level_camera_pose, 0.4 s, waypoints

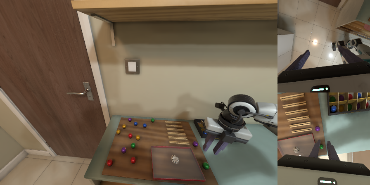R 335 446 242, 1 100 1, 93 0 -38, 30. L -445 334 -46, 0 100 0, 93 0 36, 128. Base. Head -21 30. Camera 530, 0 50 87, 100 0 0
R584611311501600501593500462030 L389584238500600500593500536128 B500500500 E500500

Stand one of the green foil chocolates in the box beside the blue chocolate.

R578617301500600500593500463030
